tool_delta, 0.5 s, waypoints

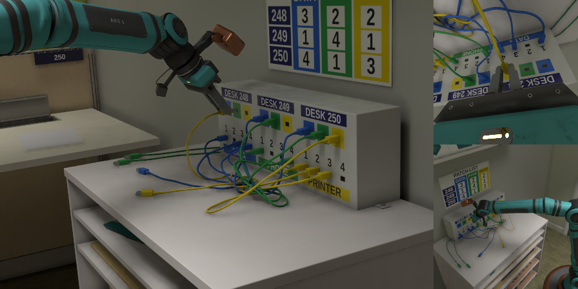R -2 279 1518, 53 80 26, -45 1 90, 13. Camera 436, -1 24 97, 100 6 0

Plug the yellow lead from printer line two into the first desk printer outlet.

R487503523498499498487
